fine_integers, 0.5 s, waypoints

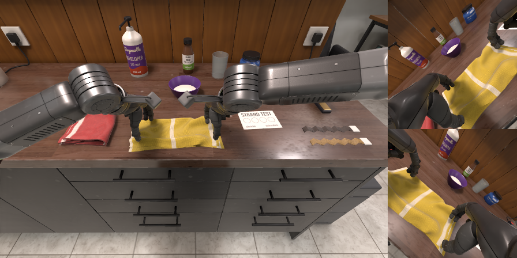R 518 -56 956, 1 0 -100, 99 16 1, 53, tips 15 13 125, 24 81 126, 6 80 126, -10 40 66, -21 39 59. L 522 150 955, 2 0 -100, -99 16 -2, 71, tips 15 -4 124, 24 -91 126, 6 -89 125, -10 -40 66, -22 -39 59. Base. Head 0 39. Camera 123 1 1333, 72 0 -70, 0 -100 0
51760,-5641,95594,20375,23871,64,5292,1510,1281,12477,2371,8140,12562,649,8006,12582,-958,3995,6644,-2141,3927,5932,52185,15050,95507,-20242,23775,-191,7075,1491,-425,12438,2367,-9064,12585,630,-8937,12541,-982,-4004,6616,-2155,-3942,5924,0,0,0,-16,6809

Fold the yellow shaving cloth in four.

50370,-10462,98974,19595,23743,1242,3642,1512,2005,12466,2371,7188,12565,649,7216,12582,-958,3997,6659,-2105,3929,5848,52715,12438,97697,-16709,26371,-565,3732,1493,-2110,12442,2352,-7288,12518,644,-7376,12542,-987,-4004,6633,-2136,-3945,5934,-8,12,2,-18,6809
